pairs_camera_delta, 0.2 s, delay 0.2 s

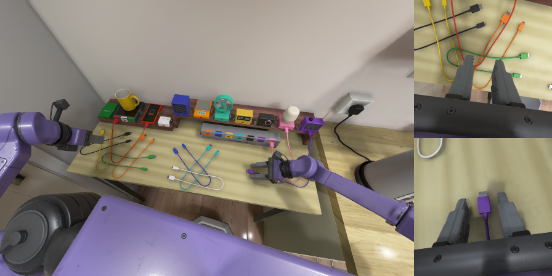R 206 147 691, -74 19 64, 24 -82 52, 41. L -407 5 570, 7 12 99, 99 13 -9, 28. Base. Head 16 57. Camera 679, 0 -54 -84

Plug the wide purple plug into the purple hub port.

R: position x=+0 y=+0 z=+0 rotation rx=+0.0 ry=+0.1 rz=+0.0 grip=-40 | L: position x=+0 y=+0 z=+0 | base forward=+0 left=+0 turn_left=+0.0
